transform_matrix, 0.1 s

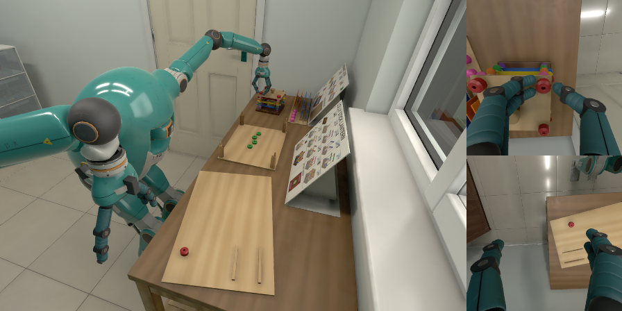R 365 -471 251, 0 0 -100, 0 100 0, 126, tips 0 -75 146, 12 74 147, -12 74 147. L 381 710 124, 1 0 -100, -99 14 -1, 26, tips 0 22 145, 12 -21 146, -12 -21 146. Base. Camera 667 -733 666, -24 78 -57, 95 31 3
right matrix: -1.000 0.001 0.000 0.365 0.001 1.000 0.000 -0.471 0.000 0.000 -1.000 0.251; gripper: 0.126; thumb: 0.000 -0.075 0.146; index: 0.012 0.074 0.147; middle: -0.012 0.074 0.147
left matrix: -0.140 -0.990 0.009 0.381 -0.990 0.140 0.000 0.710 -0.001 -0.009 -1.000 0.124; gripper: 0.026; thumb: 0.000 0.022 0.145; index: 0.012 -0.021 0.146; middle: -0.012 -0.021 0.146
base: 0.000 0.000 0.000

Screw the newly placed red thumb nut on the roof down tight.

left matrix: 0.300 -0.954 0.014 0.382 -0.954 -0.300 -0.002 0.709 0.006 -0.012 -1.000 0.124; gripper: 0.018; thumb: 0.000 0.018 0.145; index: 0.012 -0.017 0.146; middle: -0.012 -0.018 0.146
